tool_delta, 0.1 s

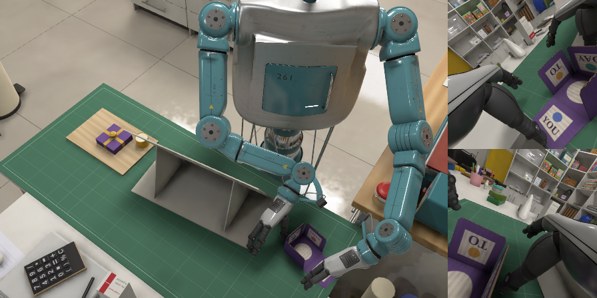R 123 1120 543, -11 89 -45, -78 -36 -52, 96, tips 15 -12 123, 21 106 124, 4 106 125. L 260 1111 446, -26 97 0, 87 23 44, 96, tips 15 12 123, 21 -106 124, 4 -106 125. Base. Camera 1916, 0 78 62, 100 1 0

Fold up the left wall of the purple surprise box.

R500500500t499501500i500500500m500500500 L484481509513489503500t500500500m500500500
